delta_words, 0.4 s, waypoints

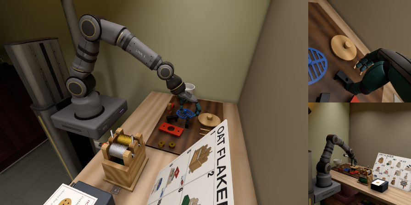R 146 371 530, 0 100 1, 95 0 -31, 41, tips 13 12 105, 18 66 106, 3 66 105. Base. Camera 453, -1 51 86, 100 2 0

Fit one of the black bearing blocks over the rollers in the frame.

R right 1 down 8 away 1 tipaway 0 close 1t500500500i500500500m500500500 B500500500
